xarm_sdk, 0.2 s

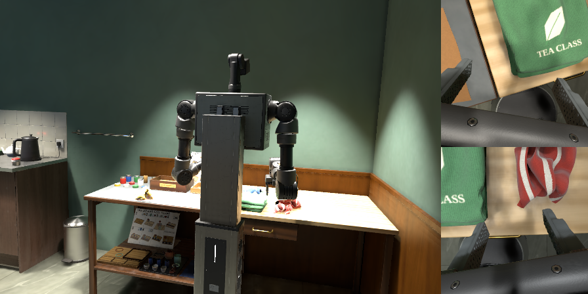R 399 -180 932, 30 5 -95, 25 -97 3, 70. L 393 87 1002, 38 -16 -91, -40 -92 0, 104. Base. Camera -1461 -421 1423, 95 30 -12, 31 -95 3
right.set_servo_cartesian([399.4, -179.7, 932.4, 178.0, -17.4, 15.3])
right.set_gripper_position(542)
left.set_servo_cartesian([393.3, 87.3, 1001.5, 180.0, -24.2, -23.6])
left.set_gripper_position(804)
base.move(0.0, 0.0, 0.0)

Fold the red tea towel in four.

right.set_servo_cartesian([396.5, -185.1, 906.4, 178.0, -15.1, 12.5])
right.set_gripper_position(510)
left.set_servo_cartesian([393.5, 87.1, 1001.5, 180.0, -24.2, -23.6])
